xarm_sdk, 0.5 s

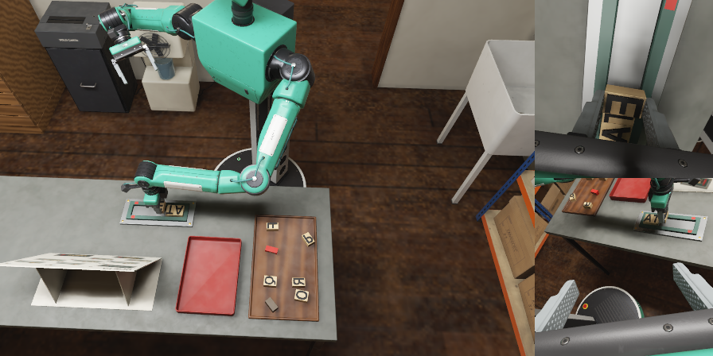R 360 -253 385, 26 72 -65, 88 -46 -15, 110. L 626 12 62, 0 1 -100, -83 -55 -1, 44. Base. Camera 1016 796 1405, -45 -33 -83, -59 81 0
right.set_servo_cartesian([360.2, -253.2, 385.2, -166.9, -48.3, 52.6])
right.set_gripper_position(850)
left.set_servo_cartesian([625.8, 12.1, 62.1, -179.6, 0.2, -56.5])
left.set_gripper_position(339)
base.move(0.0, 0.0, 0.0)

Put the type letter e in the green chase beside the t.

right.set_servo_cartesian([360.2, -253.5, 385.1, -167.0, -48.3, 52.7])
left.set_servo_cartesian([626.0, 13.7, 62.2, -179.6, 0.2, -56.6])
left.set_gripper_position(223)
